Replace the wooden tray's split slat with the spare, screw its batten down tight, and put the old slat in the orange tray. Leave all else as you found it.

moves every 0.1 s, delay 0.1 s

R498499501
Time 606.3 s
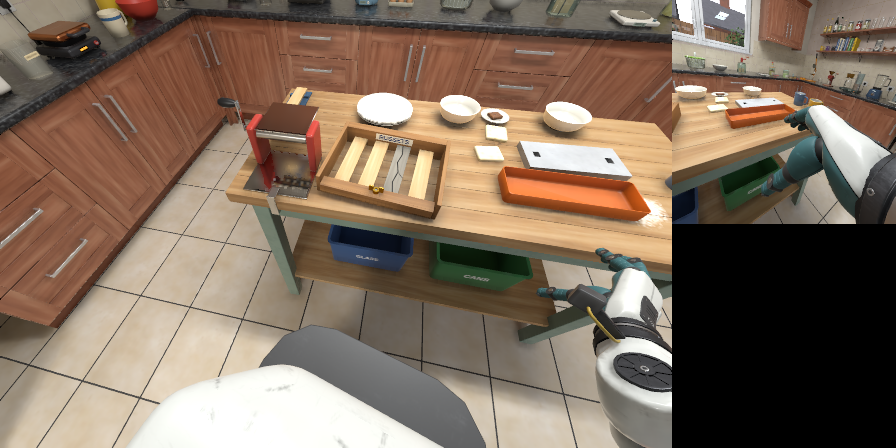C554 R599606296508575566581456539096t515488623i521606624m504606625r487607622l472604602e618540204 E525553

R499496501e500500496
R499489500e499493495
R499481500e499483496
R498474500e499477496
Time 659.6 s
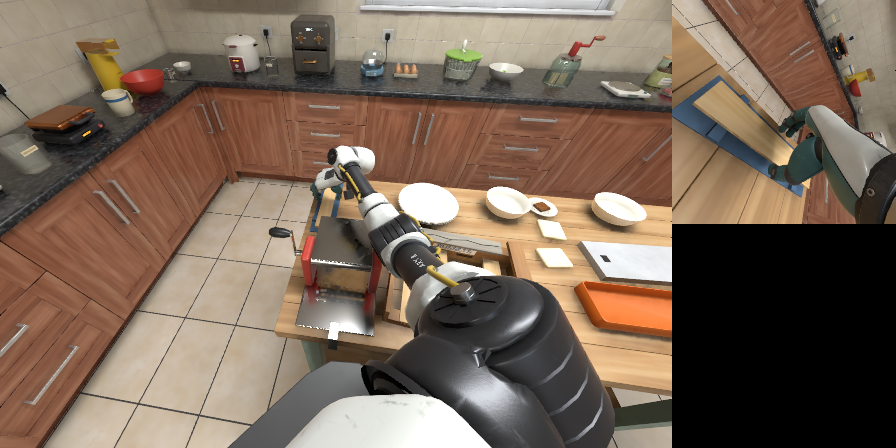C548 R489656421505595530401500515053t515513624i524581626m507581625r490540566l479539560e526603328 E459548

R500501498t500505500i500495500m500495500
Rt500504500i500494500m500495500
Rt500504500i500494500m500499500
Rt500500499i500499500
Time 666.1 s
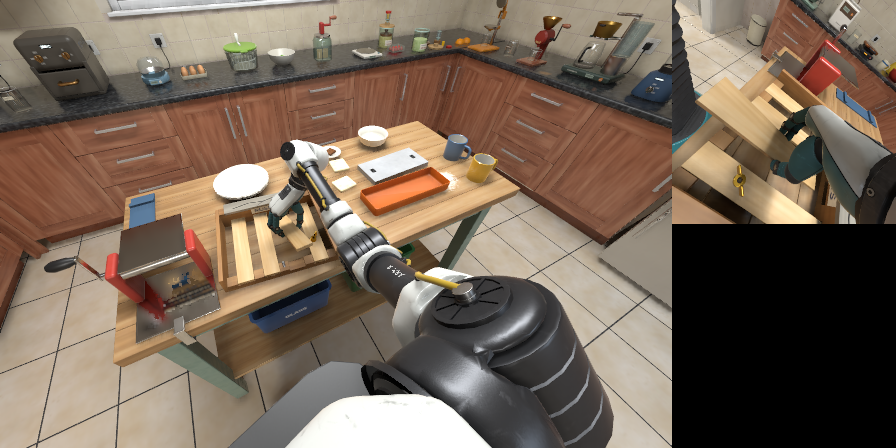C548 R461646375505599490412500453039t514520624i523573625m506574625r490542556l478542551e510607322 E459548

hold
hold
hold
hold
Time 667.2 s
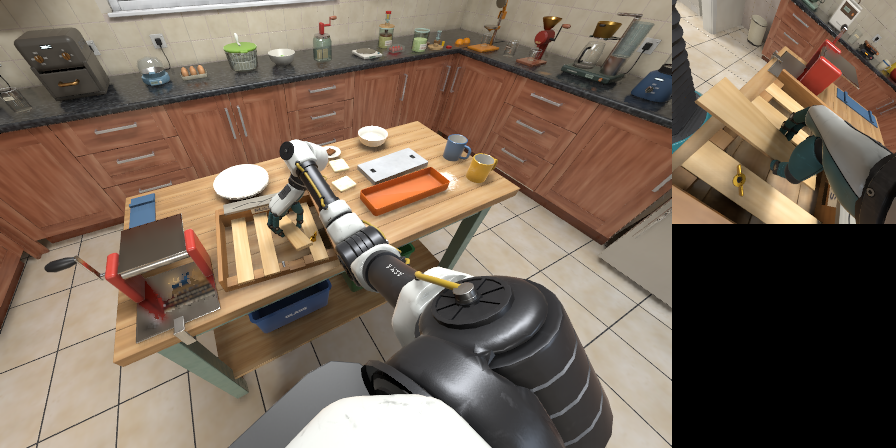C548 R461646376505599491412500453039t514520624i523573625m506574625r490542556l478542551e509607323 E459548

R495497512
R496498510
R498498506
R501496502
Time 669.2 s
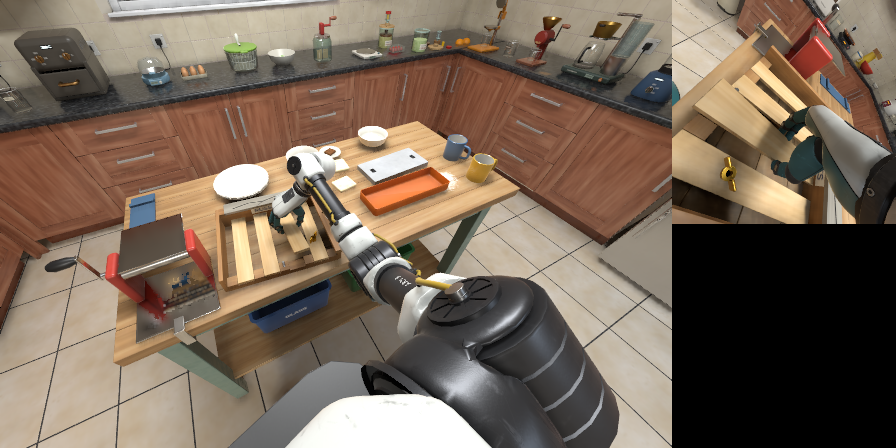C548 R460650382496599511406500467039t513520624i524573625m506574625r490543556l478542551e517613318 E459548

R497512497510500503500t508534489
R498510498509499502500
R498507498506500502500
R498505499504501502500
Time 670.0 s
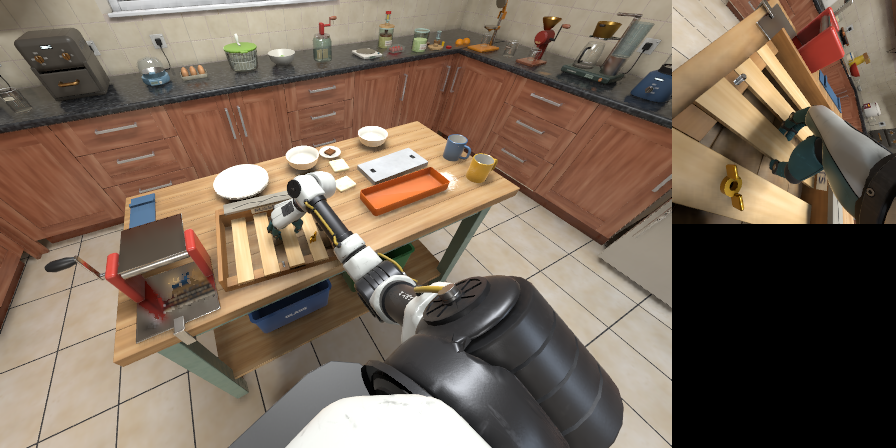C548 R457657382492596526405500469039t516519624i524573625m506574625r490543556l478542551e520620311 E459548

R499499498501501501500
R501499498501499501500
R503500498501498500500
R503500499501498500500
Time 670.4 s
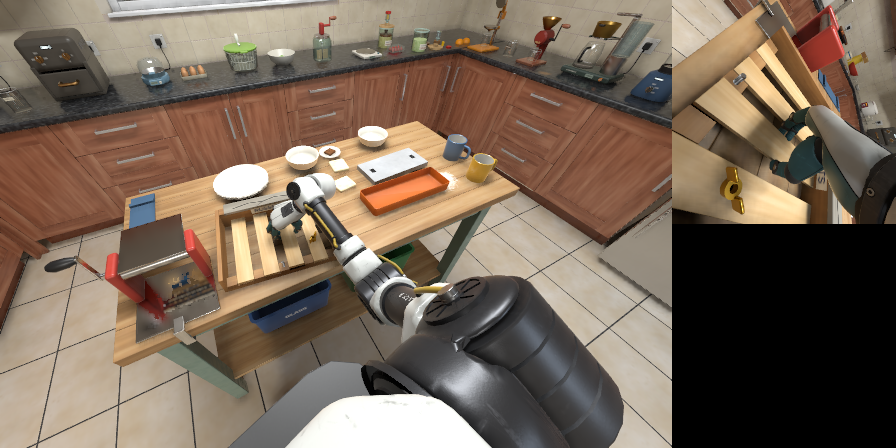C548 R457657382491596527405500470039t515519624i524573625m506573625r490543556l478542551e520621310 E459548

R501500499
R499499499501502500500
R498499498501503500500
R497499498501503501500
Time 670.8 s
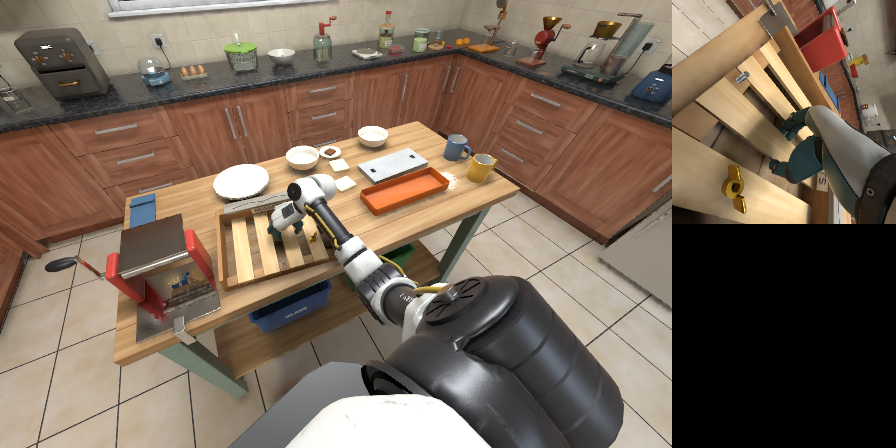C548 R457658382491596528405500468039t516519624i524573625m506573625r490543556l478542551e520621310 E459548

R499499498501501501500
R500500499
R501500499501499500500
R501500499501499500500
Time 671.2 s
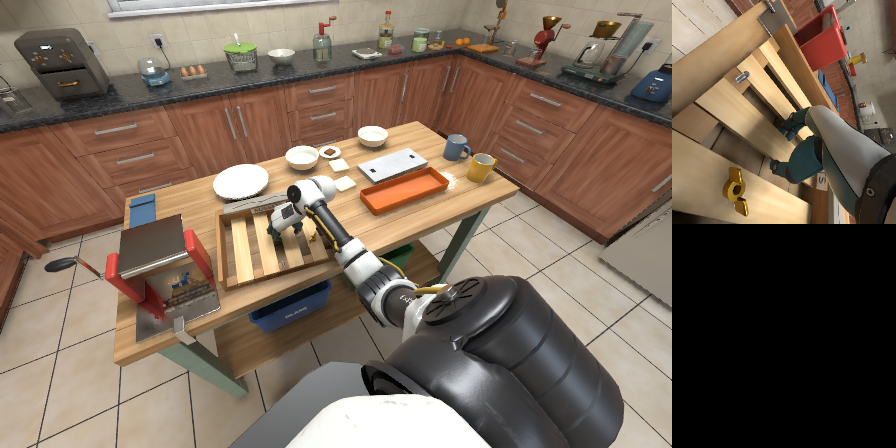C548 R457658382490595529405500470039t515519624i524573625m506574625r490543556l478542551e520622309 E459548

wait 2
Rt503526493i498487497m499488496
R500499499t501509498i499496499m500496499
Rt500499500i500501500m500501500
R500496499t500497500i500503500m500503500
R500486499t501495500i500505500m500505500
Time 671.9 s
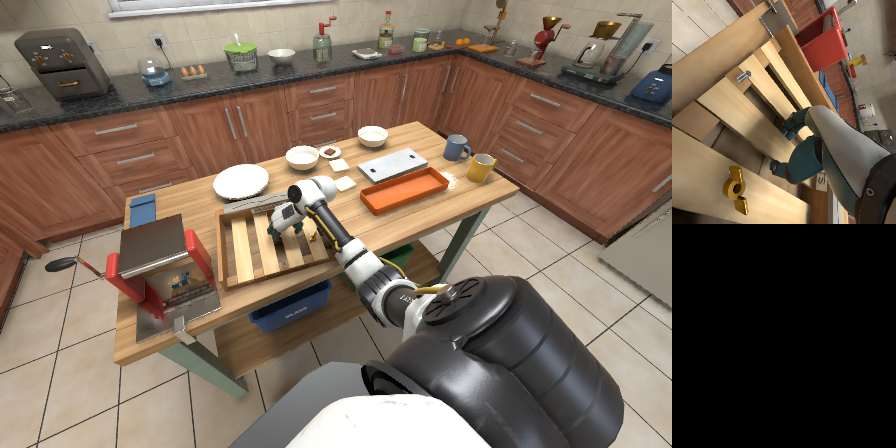C548 R457658382490595530405500469041t515518624i524574625m506575625r490543556l478542551e521622309 E459548

R501473499t500492500i500508500m500508500r500500503l500499501
R503457500t500495500i500505500m500505500r500499504l501498505
R509449503t500498500i500502500m500502500r500498507l500499504
R526458511499499499500t500501500m500499500l500499503
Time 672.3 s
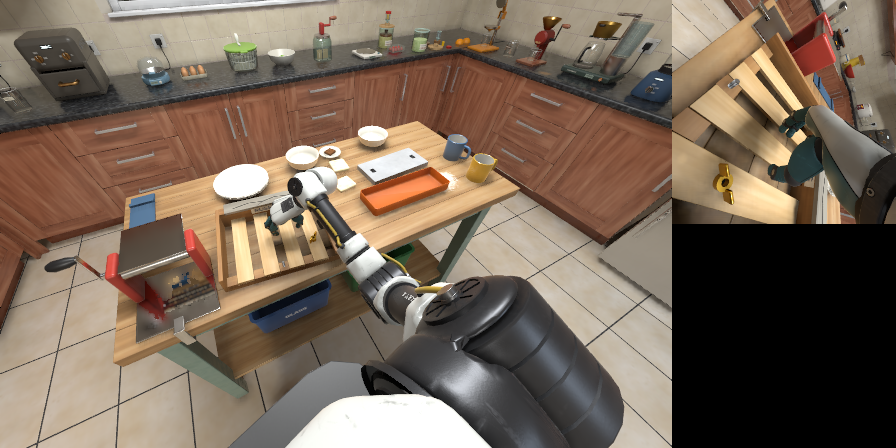C548 R457652382490595530405500469054t515512624i524581625m506581625r490542558l478541552e522620311 E459548

R543473518497499499500r500501503l500500502
R553485523496499499500r500500502
R553491523496499499500r500500502l501500502
R542495517
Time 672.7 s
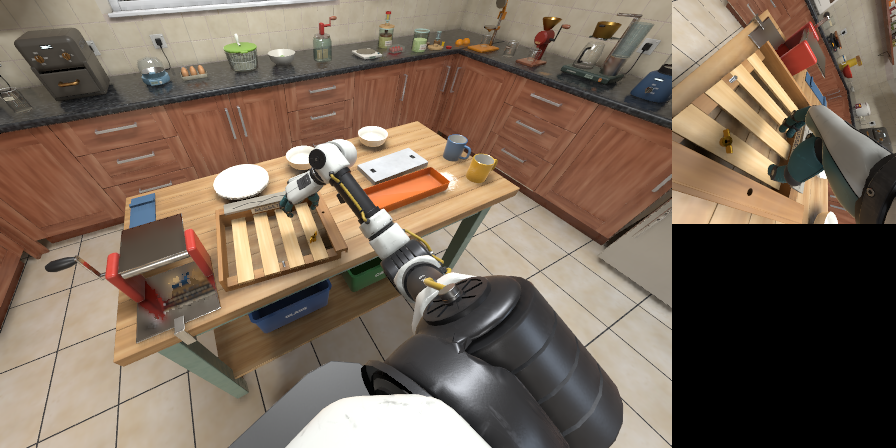C548 R473637389491596527405500468054t515512624i524581625m506581625r490541564l478540557e536612320 E459548

R529496511498500500500l500500502
R515497505r500499501
hold
hold
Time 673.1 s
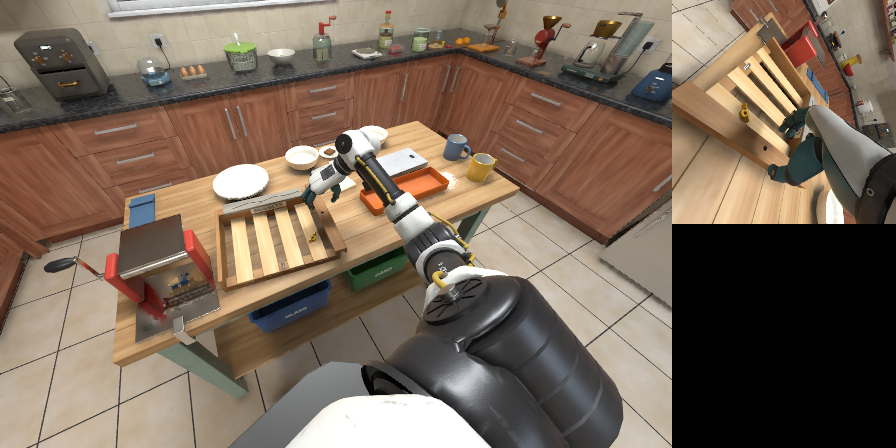C548 R486635394491597524405499467054t515512624i524581625m506581625r490541566l478540559e545605323 E459548

Rl501499501
hold
R500501499t500504500i500498500m500498500
R499506499500499499500t501513499i499494500m500494499r500501498l500500498
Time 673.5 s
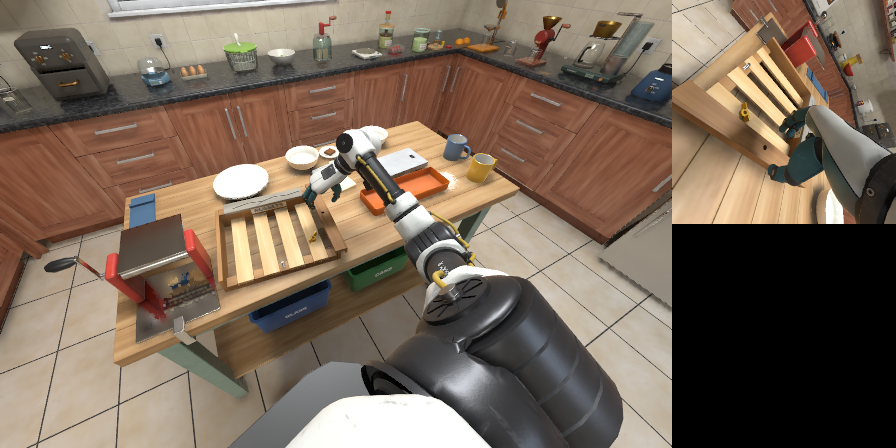C548 R486636394491597524405499467054t515512624i524581625m506581625r490540566l479539560e545605324 E459548

R499511499500498499500t500506500i500497500m500497500r500500499l500500499
R499515499t501514498i499492499m500492499r500501498l500501498
R499516498t499495501i500501500m500501501r500500501l500500501
R500515498
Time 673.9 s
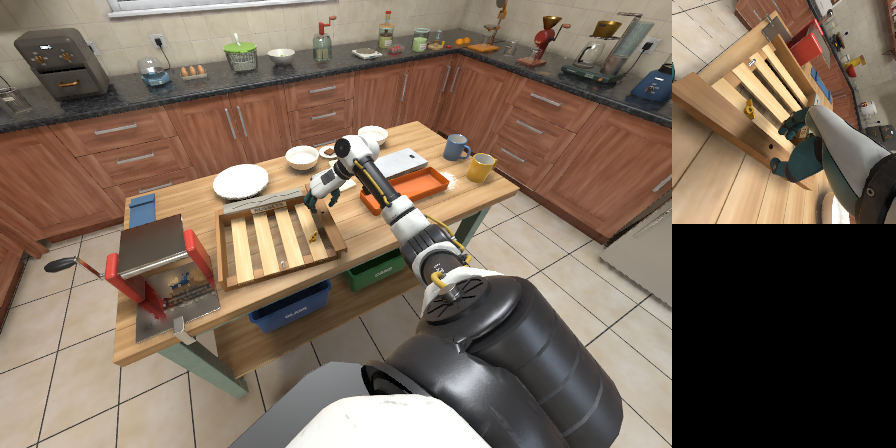C548 R486641395491597524406500466035t516524623i523575625m506574625r490541565l479539558e543606323 E459548

R500512499
R500509499
R500504498t500506500i500495500m500494500
R500501498m500494500
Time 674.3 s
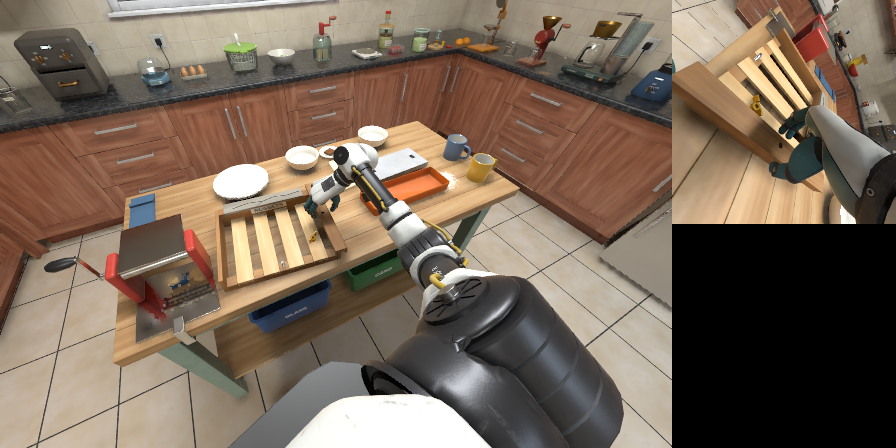C548 R486646395491597524406500466047t515516625i523578625m506578626r490540566l478539559e542608322 E459548

Ri500495500m500494500
Rt500505500i500495500m500494500
Rt500501500i500495500m500497500
Ri500495500m500499500
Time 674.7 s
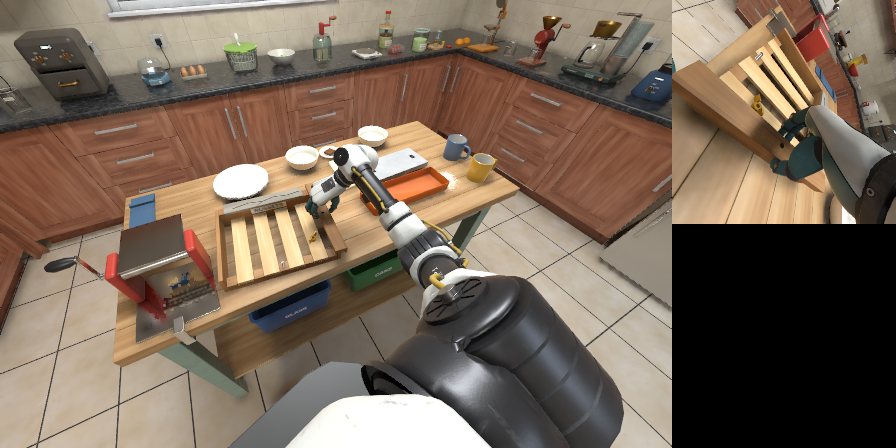C548 R486647395491597524406500466034t515522625i523571626m506571626r490540566l478539559e542608322 E459548

R500499499t501509498i500497499m500496498
Rt502522494i499493498m500490496r500500498l501501498
Rt503532489i499487496m499485494r500500497
Rt503533489i498485496m499484494l501500497
Rr500500497l500500498
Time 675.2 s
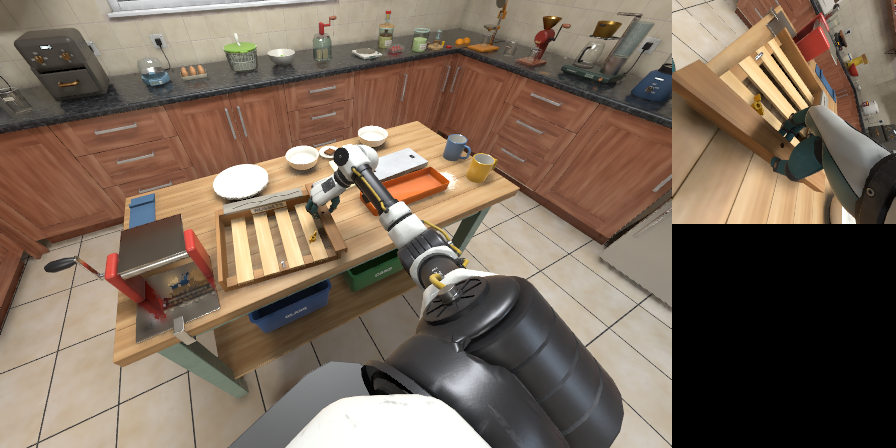C548 R486647395491597524406500466031t515524624i524570625m506570625r490540563l479540557e542608322 E459548

R499496498m500483494r500500497l500500498
R500487498r500500497l500500498
R501477497500503500500r500500497l501501498
R505474493500512500500
R508478488499520500500i499485496r500501497l500501498
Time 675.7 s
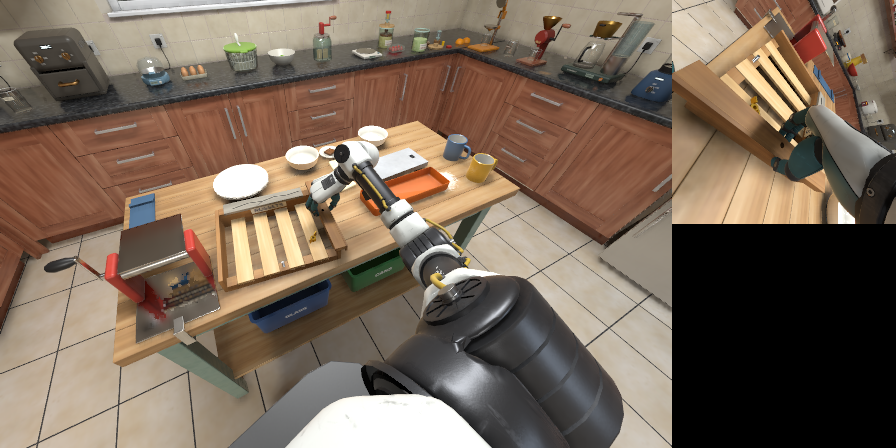C548 R486644394492597524406500466031t515524624i523570625m507570625r490540560l479540555e543607322 E459548

R510485485499525500500
R510490484499527500500
R510495484499527500500r499501499l500501498
R510497484499527501500
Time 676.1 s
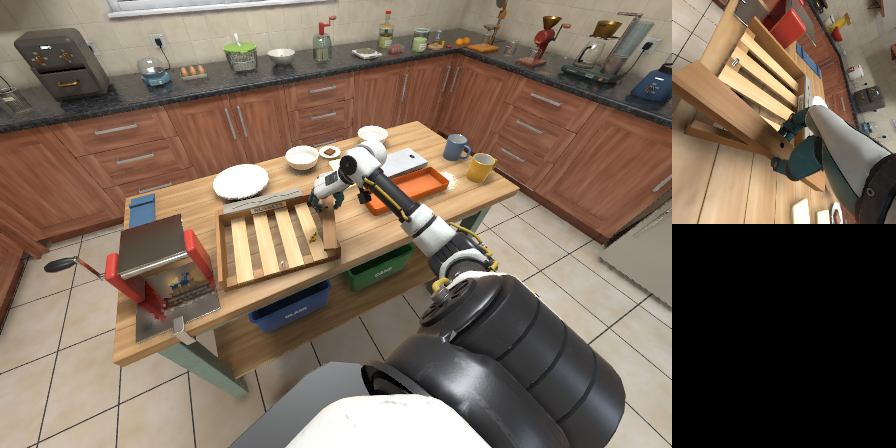C548 R489637390499597524400500494031t515524624i524570625m507570625r490541558l479541553e558606317 E459548

R510498485499527501500
R509497485499527501500r500501499
R509497485499528500500
R510497485499528500500
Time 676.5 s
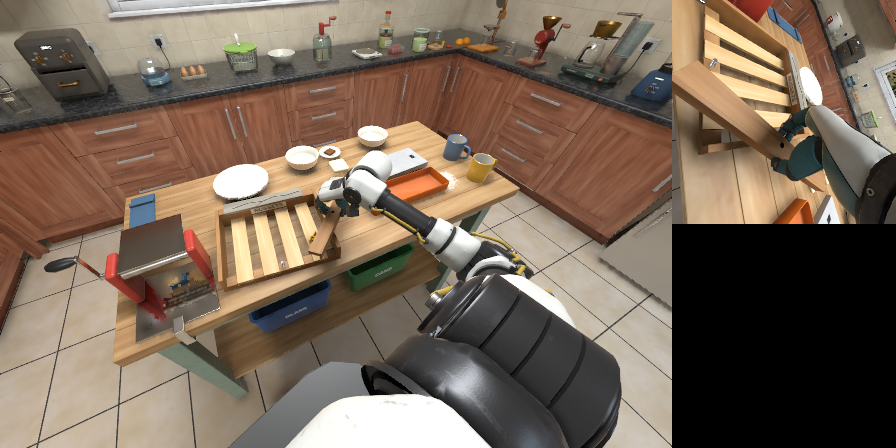C548 R495636383508597521407499537031t515524625i524570625m507570625r490542557l478542551e569605310 E459548

R510498486499526500500
R509498487499524500500
R506499490499520500500
R504498493499514500500
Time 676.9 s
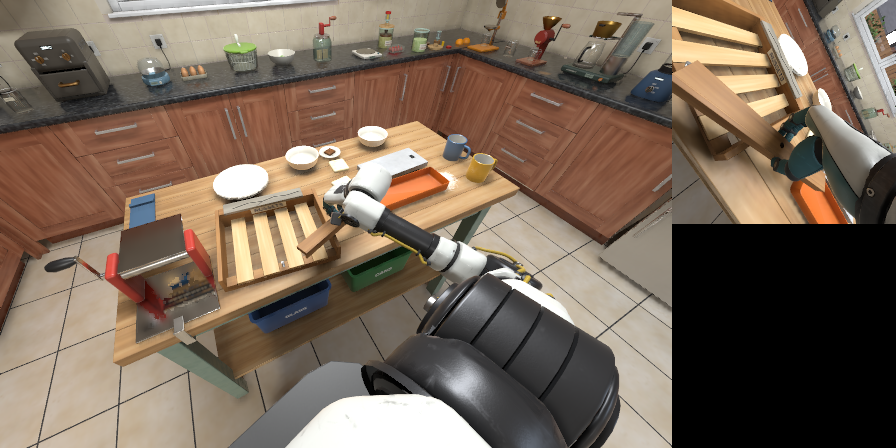C548 R499636378514598516427500569031t515524625i524570625m507570625r490542556l478542551e570609305 E459548

R502498496499507500500
R500498498500503499500
hold
hold
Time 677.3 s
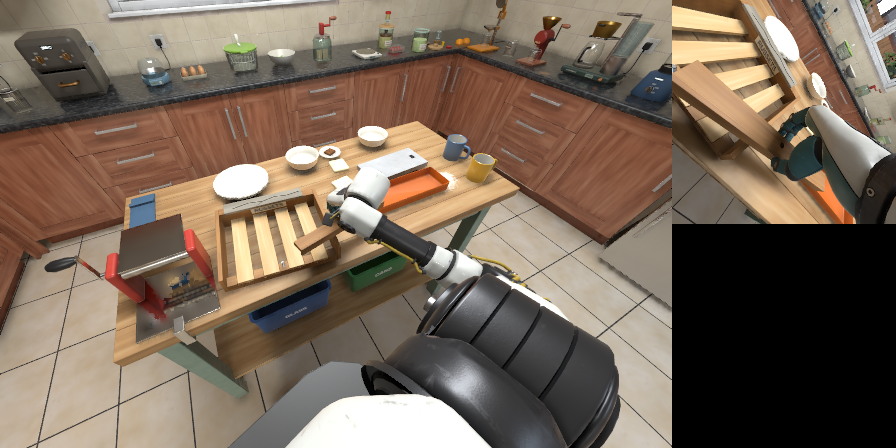C548 R501636376516598513437500578031t515524625i524570625m507570625r490542556l478542551e568612303 E459548

R499499499
B501502499
Rt504532489r500501500 B503509495
B507518490
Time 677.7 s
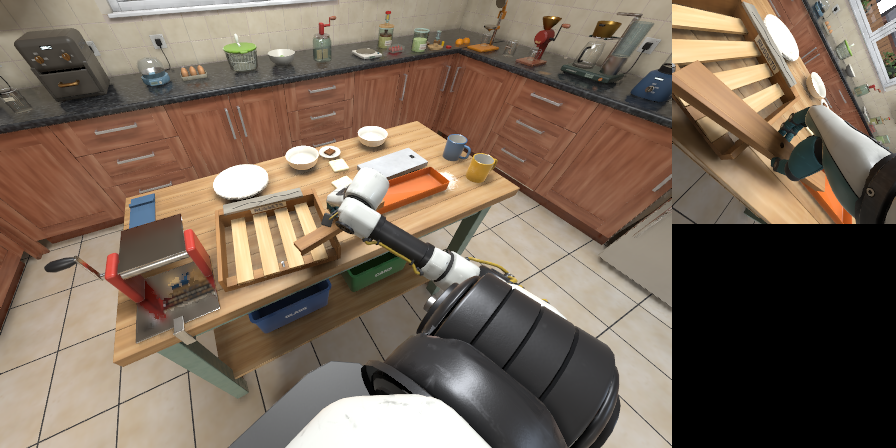C548 R501636376516598513437500578031t515524625i524570625m507570625r490542556l478542551e567612302 E459548

B512528484
B516536479
B519544475
B522551472
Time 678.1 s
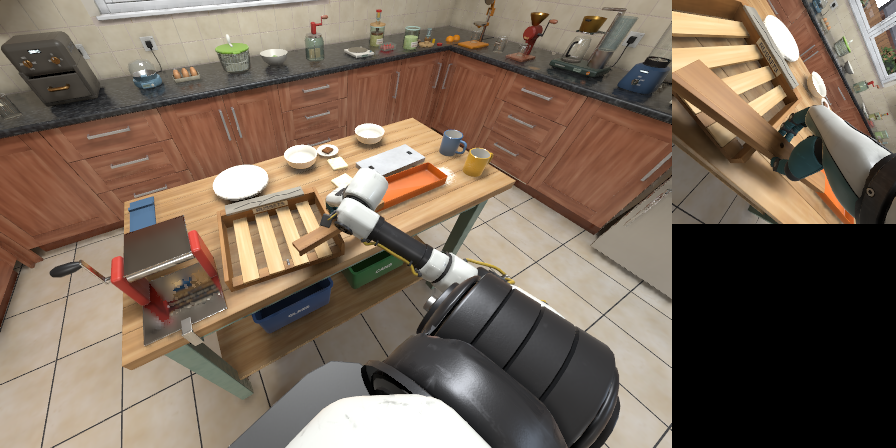C548 R500636375516598513437500578031t515524625i524570625m507570625r490543556l478542551e565613302 E459548

B525556468
B527559466
B528562465
B528563464
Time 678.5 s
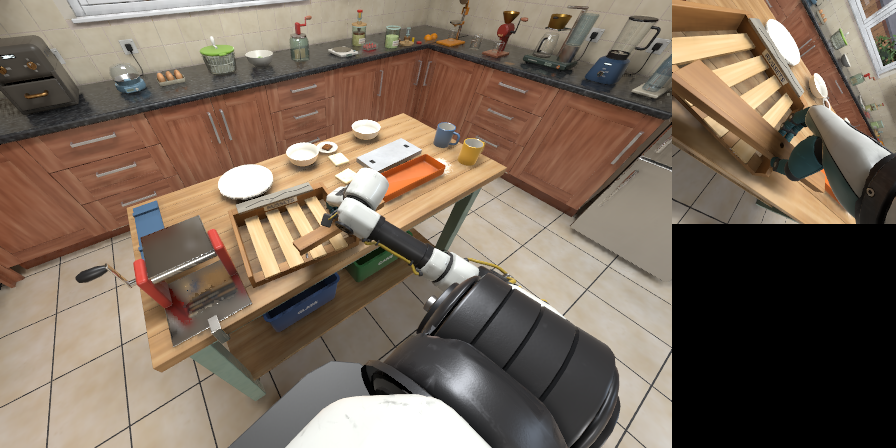C548 R501636376516598513437500578031t515524625i524570625m507570625r490543556l478542551e567613303 E459548

B528562465
B527559466
B525555468
B522551471
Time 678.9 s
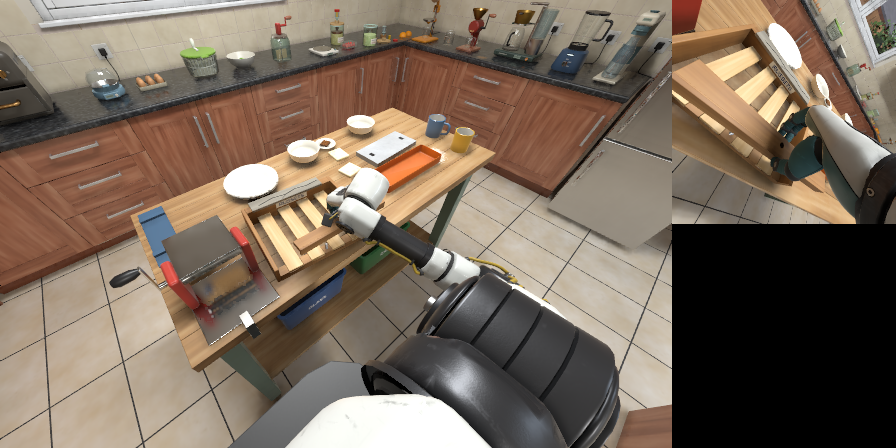C548 R501636376516598513437500578031t515524625i524570625m507570625r490543556l478542551e566612301 E459548

B519545475
B516537479
B512528484
B508519489
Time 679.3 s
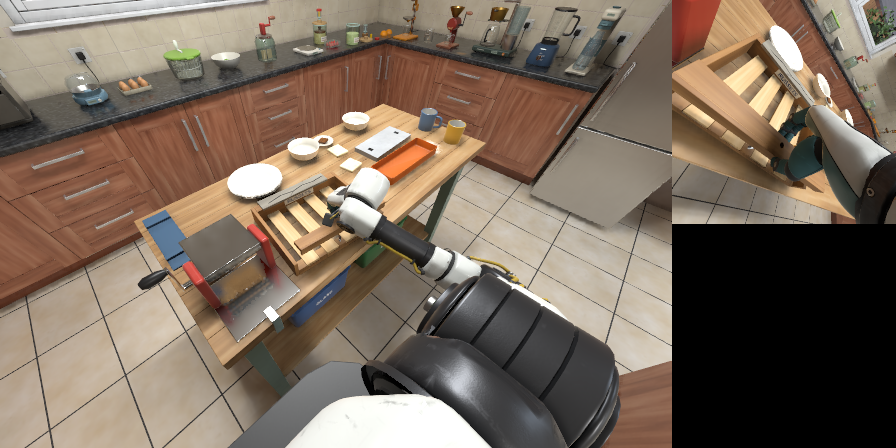C548 R502636377517598513437500578031t515524625i524570625m507570625r490543556l478542551e570612303 E459548

B504509495
hold
hold
hold
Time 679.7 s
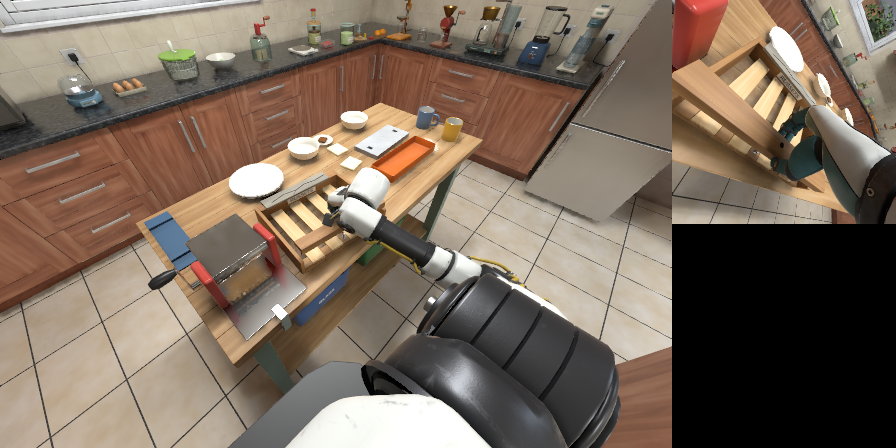C548 R502636377517598513437500578031t515524625i524570625m507570625r490543556l478542551e570612303 E459548

hold
hold
hold
hold
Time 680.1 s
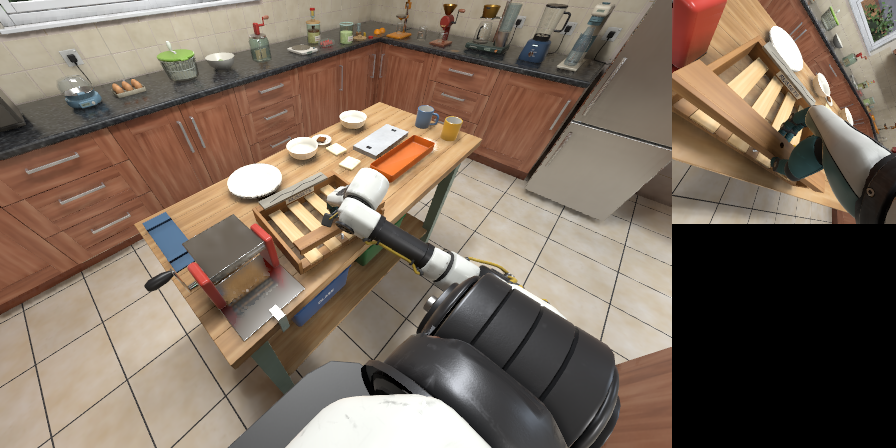C548 R501636376516598513437500578031t515524625i524570625m507570625r490543556l478542551e567612302 E459548

hold
hold
hold
R499505499
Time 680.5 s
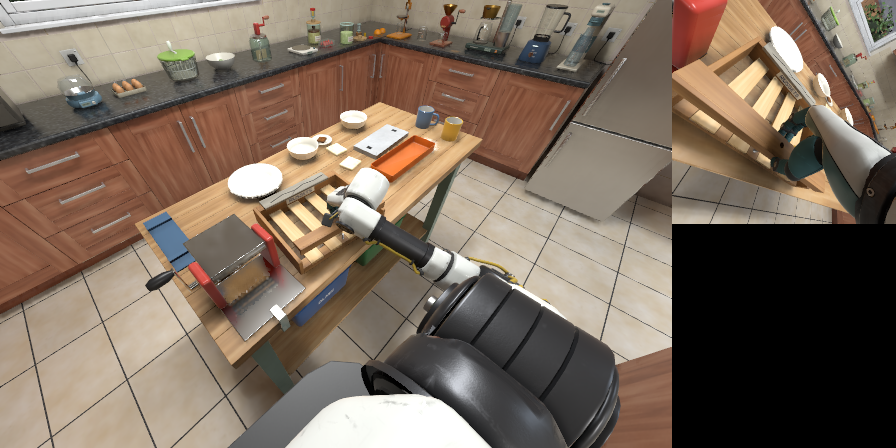C548 R501636376516598513437500578031t515524625i524570625m507570625r490543556l478542551e568612302 E459548

R499512499
R500516499500501500500
R500515499
R499510499
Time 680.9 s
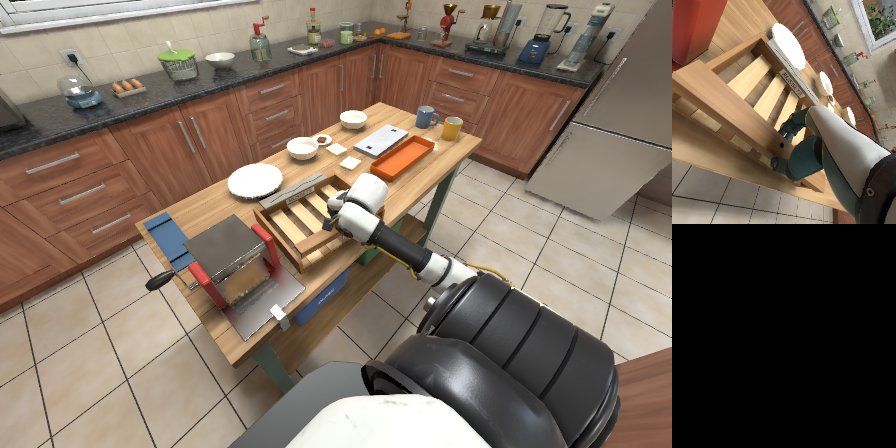C548 R501640376516598513438500578031t515524625i524570625m507570625r490543556l478542551e566615300 E459548

R499503499
hold
hold
hold
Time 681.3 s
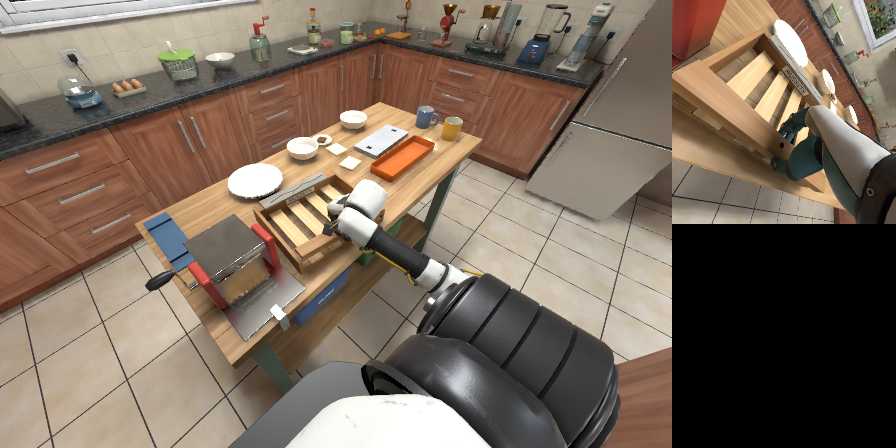C548 R501643376516598513438500578031t515524625i524570625m507570625r490543556l478542551e565617298 E459548

hold
R498498500
hold
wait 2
R500503500
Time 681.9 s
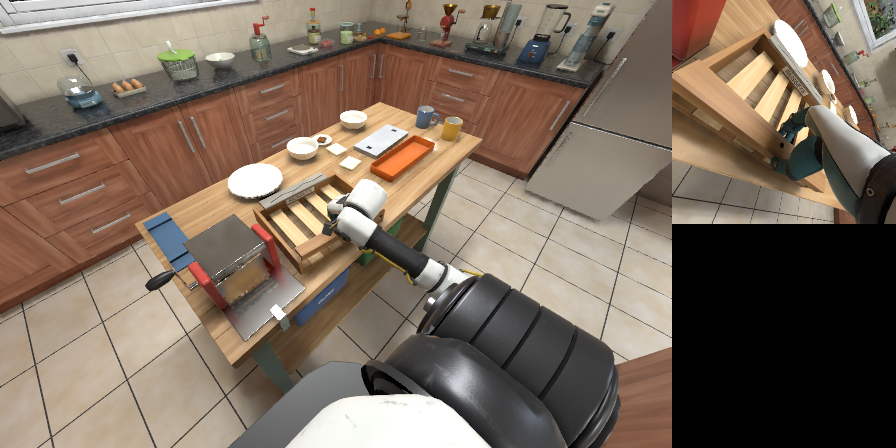C548 R501643376516598513438500578031t515524625i524570625m507570625r490543556l478542551e565617298 E459548

R500507500500499501500
R501507501
R502504502
R501502501500500499500
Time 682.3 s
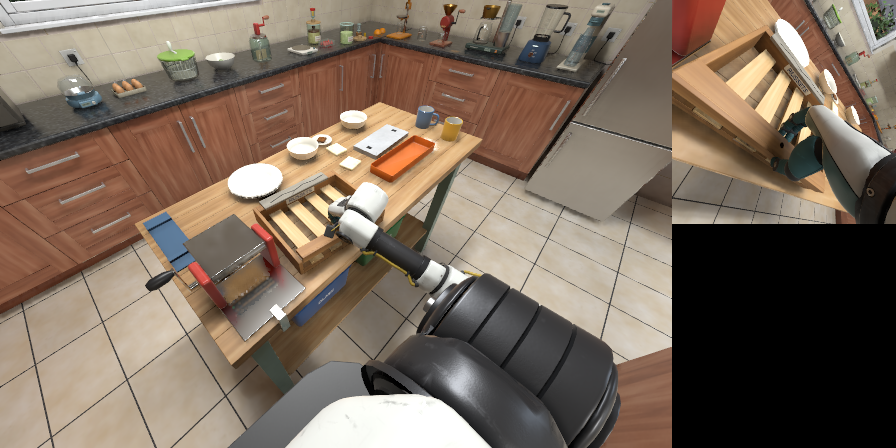C548 R502646377515598513437500578031t515524625i524570625m507570625r490543556l478542551e566617298 E459548

R500503500500501499500
R498504499501501498500
R498505499502501498500
R498504498
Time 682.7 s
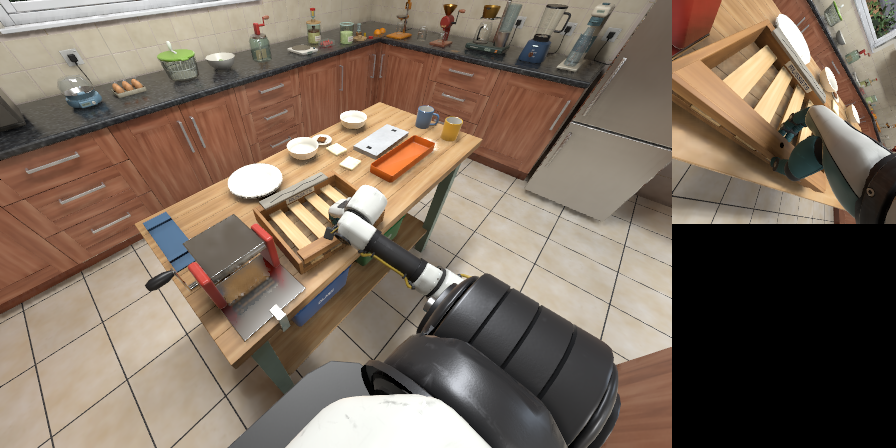C548 R502648377517598513438500578031t515524625i524570625m507570625r490543556l478542551e564618296 E459548

R499502498501501499500
R499500499
hold
hold
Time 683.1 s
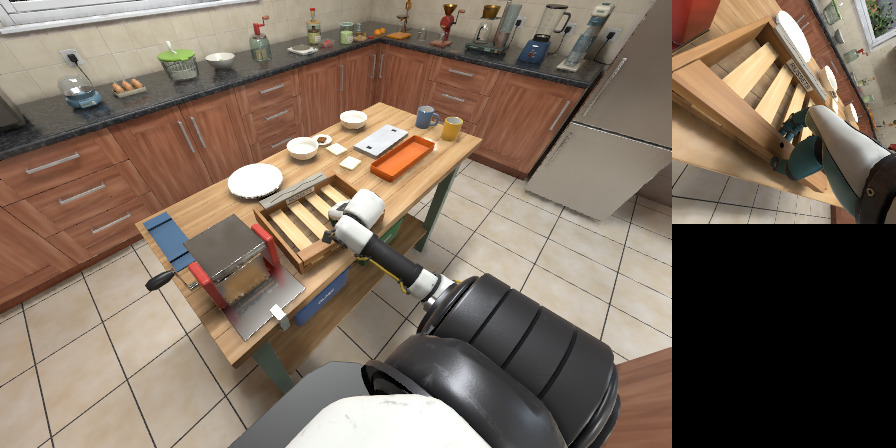C548 R502650377519597514439500579031t515524625i524570625m507570625r490543556l478542551e561621295 E459548

hold
R499500499
R499502499499500501500
R499503499498500501500
R499501500m498484495
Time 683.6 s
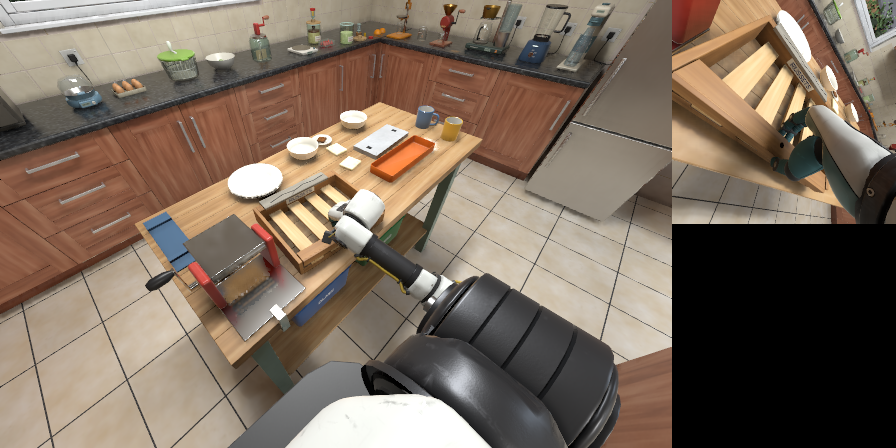C548 R502650377518597514439500579031t515524625i524570625m507570625r490543556l478542551e561621294 E459548

R499500500
R500500500
R500500499500501501500
R500500499
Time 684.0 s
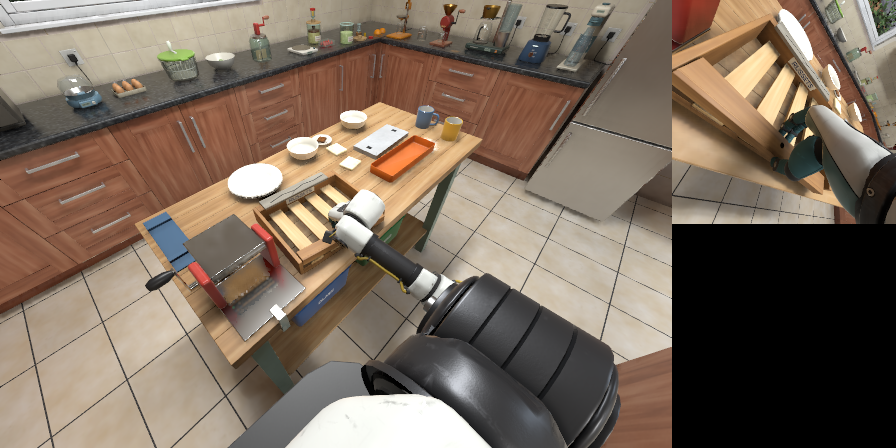C548 R502651377518598513439501579031t516524625i524570625m505569626r490543556l478542551e562621294 E459548

R500501499499500501500
R500502499
R500503499499500501500
R500502499499500501500
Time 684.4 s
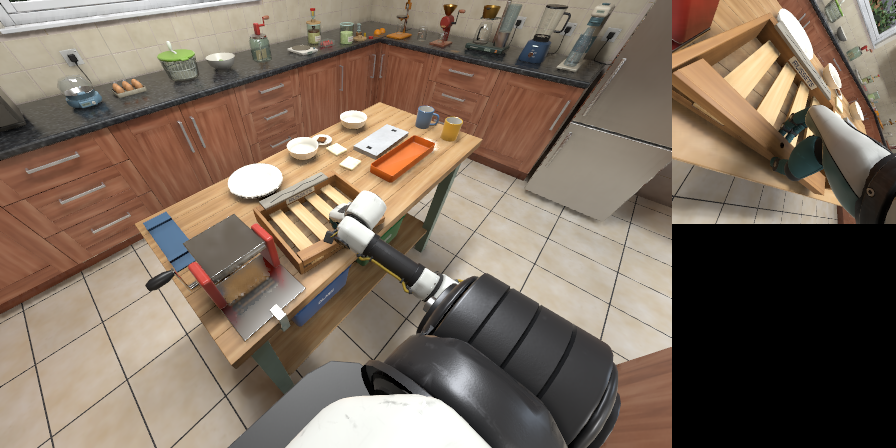C548 R502652377516598512439501579031t516524625i524570625m505569626r490543556l478542551e563620294 E459548

R500501499499499500500
R500501499500497499500
R499502499501496499500
R499502499502496498500t501532489m500485494
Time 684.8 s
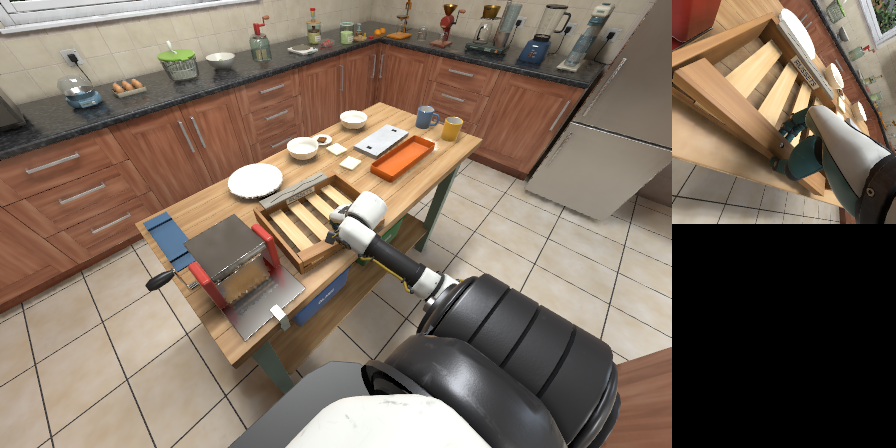C548 R502654377516598511438501578031t516524625i524570625m505569626r490543556l478542551e563620295 E459548

R499503498502497498500
R499505499502499497500
R498506499502501497500
R498506499501503498500
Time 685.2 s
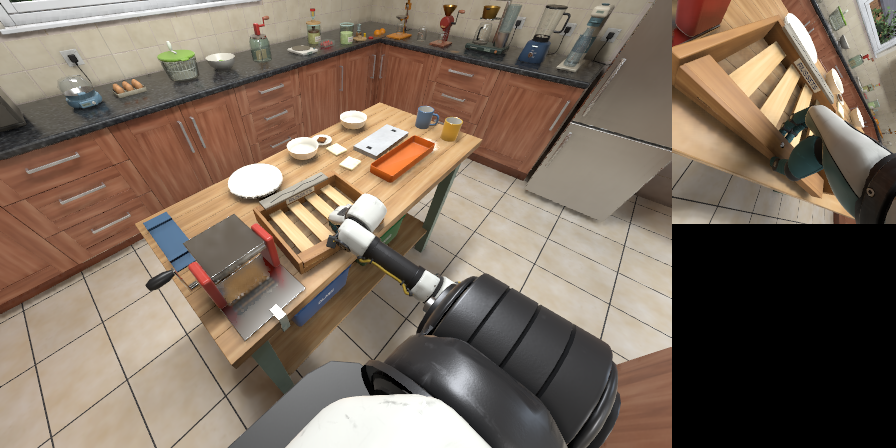C548 R502654377517597514435500576031t516524625i523570625m505569626r490543556l478542551e562621294 E459548

R499499500499499501500
hold
R500499501
hold
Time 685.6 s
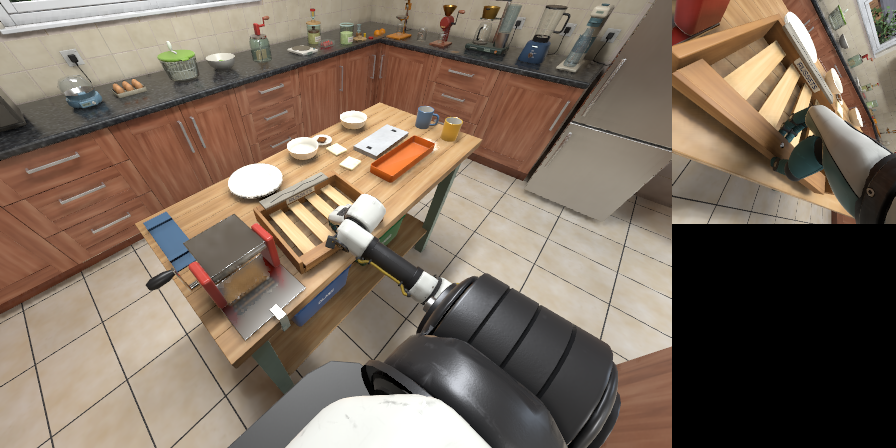C548 R502654377518597515435500576031t515524625i523570625m506570626r490543556l478542551e562621293 E459548

hold
hold
R499489499499502500500
R499481499499503501500t500532488
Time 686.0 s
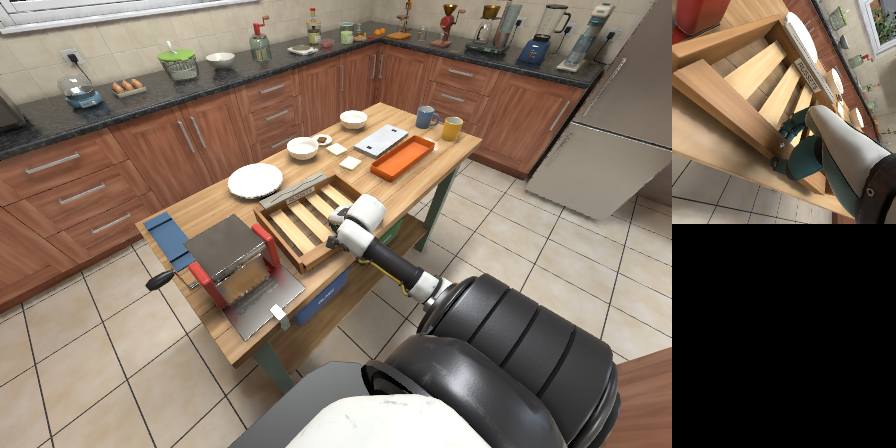C548 R502654377518597515435500576031t516524625i524570625m506570626r490543556l478542551e562621293 E459548

R499483499
hold
hold
hold
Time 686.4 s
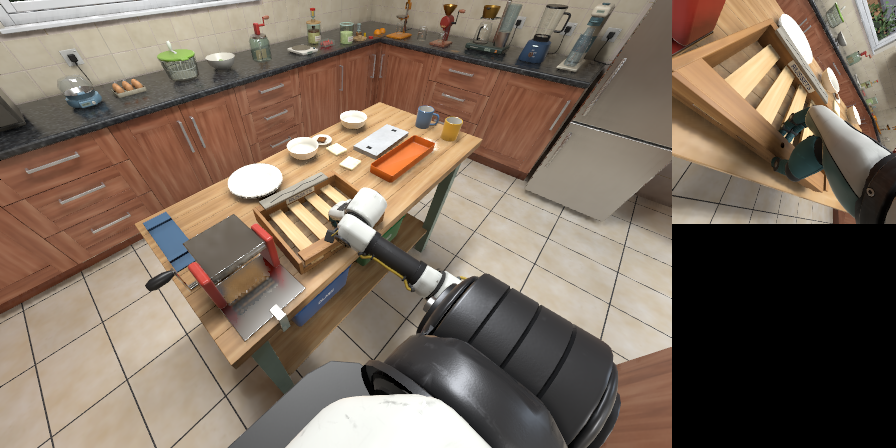C548 R502649376517598514437501578031t514524624i524570625m506570626r490543556l478542551e564619295 E459548

R498492499t502531489i498484495m500484494
R498485499
R498482498
R498484497500501500500
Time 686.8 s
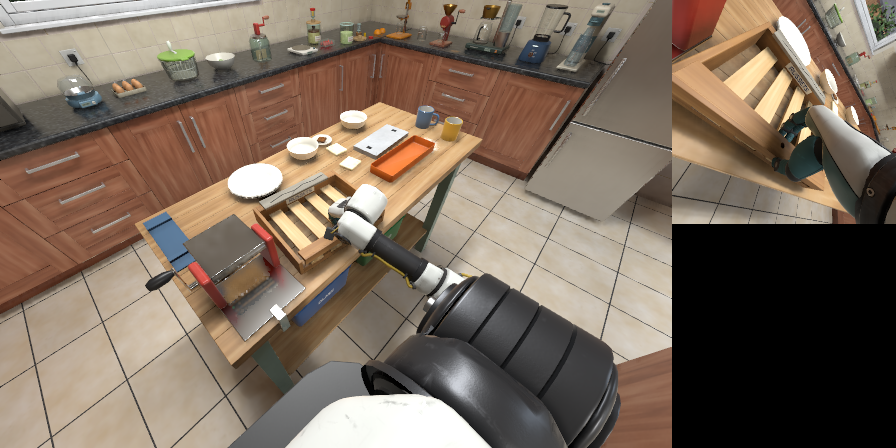C548 R502646376518597514437501578031t514524624i523570625m506570626r490543556l478542551e564618297 E459548

R498490498
R498495499
hold
hold
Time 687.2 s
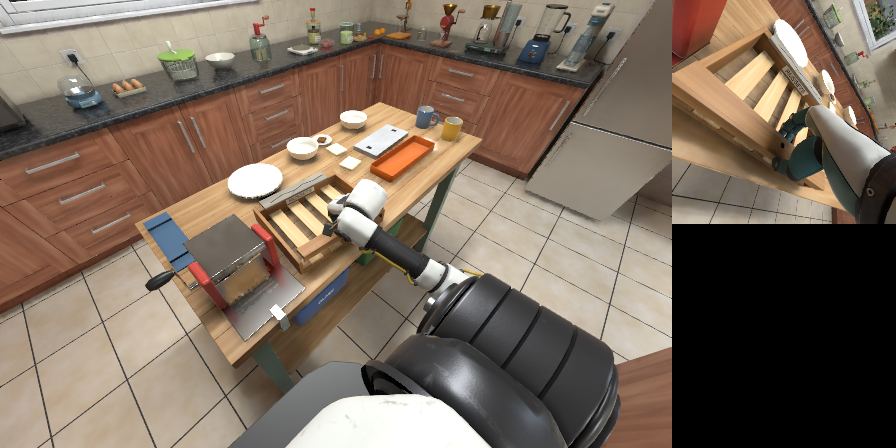C548 R502643376517598513438500578031t513524624i523570625m506570626r490543556l478542551e565617298 E459548

R498503499499501501500
R498508500499502501500t504531489
R499508501500502501500
R501504501
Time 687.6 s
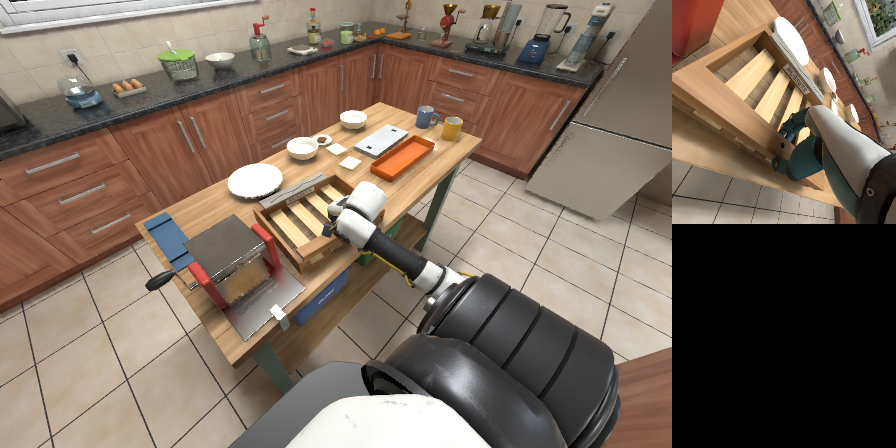C548 R501645376517598512439501579031t514524624i523570625m506570626r490543556l478542551e564618297 E459548

R501503500
R500503500501501499500
R499504499501501498500
R498504499501501498500
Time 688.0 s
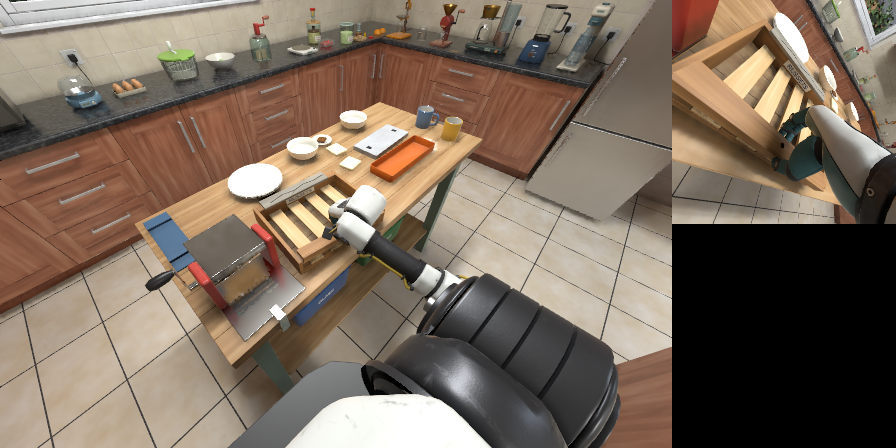C548 R502647376517598513440500580031t514524624i523570625m506570626r490543556l478542551e563619296 E459548

R498504499
R498503499501501499500
hold
hold
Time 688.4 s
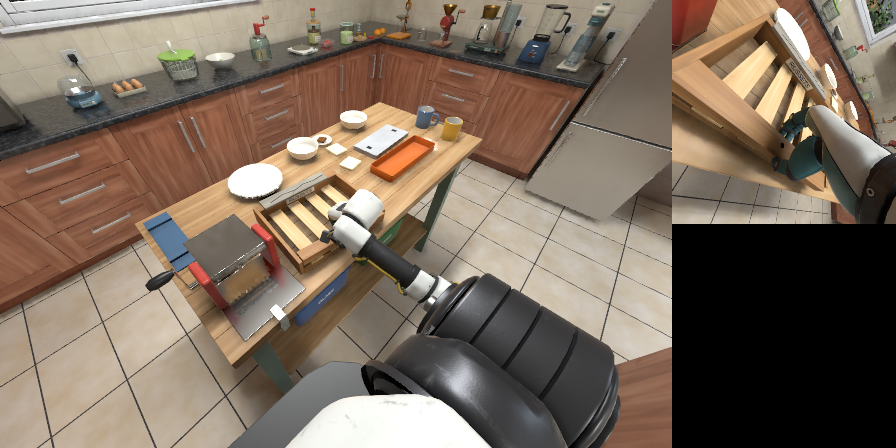C548 R502650376519597514441500581031t514524624i523570625m506570626r490543556l478542551e560622294 E459548

hold
R499499499
R499502499
R499503500
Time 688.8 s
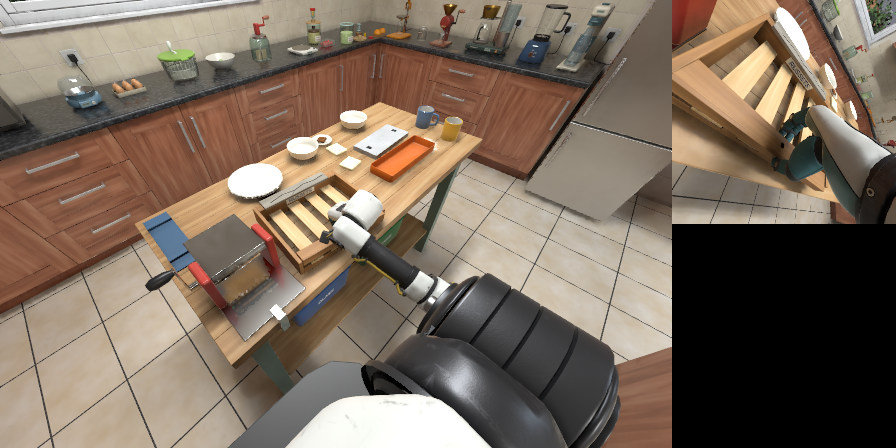C548 R502650376519597514441500581031t514524624i523570625m506570626r490543556l478542551e560622294 E459548

R499502500
R499501500500500501500
hold
R500500499
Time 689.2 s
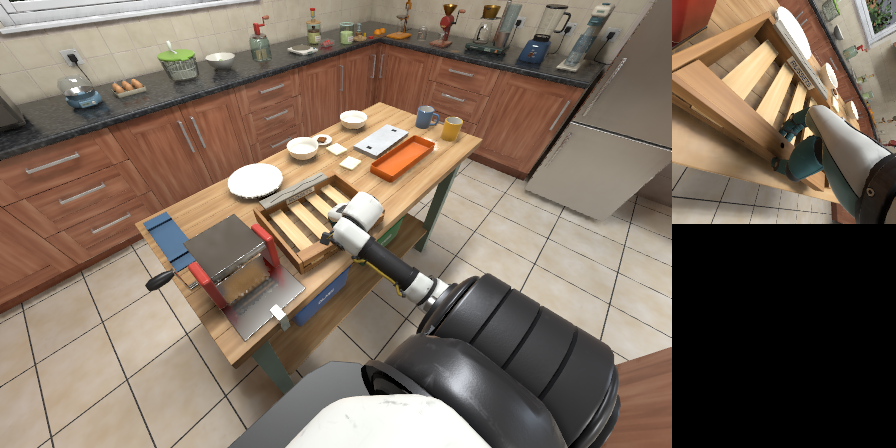C548 R502651377518597514441500581031t514524624i523570625m506570626r490543556l478542551e559623293 E459548

R500500499499500500500
R500501498499500501500t505531489
R500502499499500502500
R500503499
